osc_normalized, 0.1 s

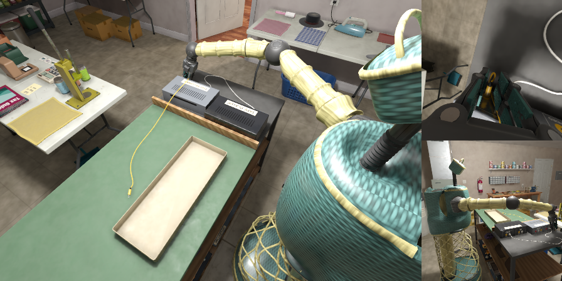R 1047 -430 53, 29 -2 -96, -95 -11 -29, 22. Base. Camera 191 474 919, 37 -51 -78, -80 -59 0

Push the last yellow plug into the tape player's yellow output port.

[-0.018, -0.038, 0.037, 0.067, -0.013, 0.014, 0.39, 0.000, 0.000, -0.001]
